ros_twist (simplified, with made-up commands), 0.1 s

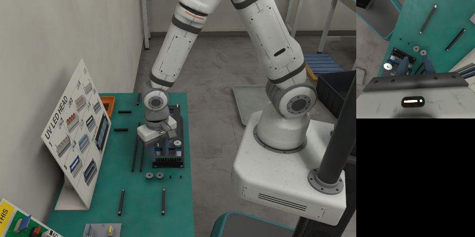R 402 175 912, 0 -1 -100, 55 83 0, 38. Base. Camera 86 811 1600, 29 -74 -61, -93 -36 -1

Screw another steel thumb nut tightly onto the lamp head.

twist: {linear: {x: 0.003, y: 0.003, z: -0.150}, angular: {x: 0.01, y: 0.00, z: 2.02}}
gripper: {position: 0.038}
cmd_vel: {linear: {x: 0.000, y: 0.000}, angular: {z: 0.00}}
